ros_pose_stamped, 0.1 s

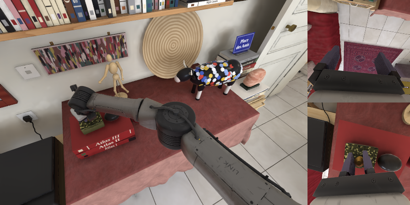R 711 90 183, 40 18 -90, 43 -90 1, 24. L 314 396 344, 0 0 -100, 0 -100 0, 94. Head -23 48. Camera 233 -31 697, 62 -27 -74, -39 -92 0
right_pose: {position: {x: 0.7106, y: 0.0897, z: 0.1828}, orientation: {x: -0.950, y: -0.214, z: -0.222, w: 0.047}}
right_gripper: {position: 0.0236}
left_pose: {position: {x: 0.3140, y: 0.3961, z: 0.3439}, orientation: {x: 1.000, y: 0.000, z: 0.000, w: 0.000}}
left_gripper: {position: 0.0940}
head: {pan: -0.406, tilt: 0.830}

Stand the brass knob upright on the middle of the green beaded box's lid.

right_pose: {position: {x: 0.7111, y: 0.0895, z: 0.1818}, orientation: {x: -0.950, y: -0.214, z: -0.222, w: 0.046}}
right_gripper: {position: 0.0001}
left_pose: {position: {x: 0.3140, y: 0.3962, z: 0.3439}, orientation: {x: 1.000, y: 0.001, z: 0.000, w: 0.000}}
